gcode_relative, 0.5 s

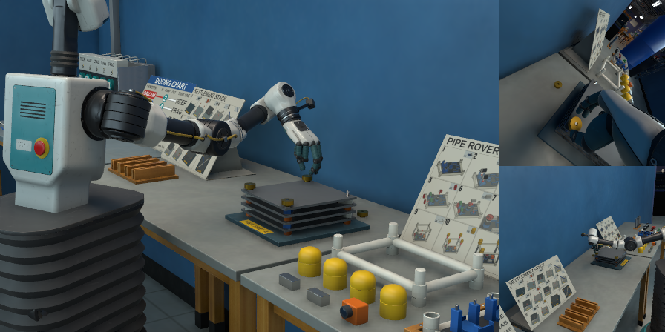R 634 -343 129, 0 0 -100, -36 -93 0, 34, tips 19 23 124, 25 72 127, 7 73 126, -10 40 64, -21 40 57. Base. Camera -1246 -1317 615, 83 52 -22, 53 -85 0

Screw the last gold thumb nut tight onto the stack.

G91 G1 X12.9 Y-30.5 Z16.6 A2.1 B0.5 C24.0 S48.5
M100 (thumb) -1.8 -1.3 0.2
M100 (middle) -0.6 1.1 -0.6
M100 (base) -0.1 0.3 0.0
